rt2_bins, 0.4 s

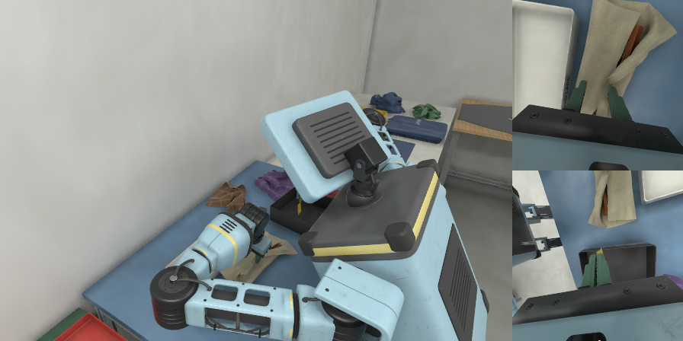R 368 -177 167, -13 25 -96, 99 0 -14, 1. L 426 41 41, 20 -24 -95, -98 0 -20, 40. Base. Camera -28 707 821, 47 -72 -50, -84 -54 -1

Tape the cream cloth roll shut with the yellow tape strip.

0 128 128 128 128 128 128 254 135 117 128 128 128 128 163 128 128 128
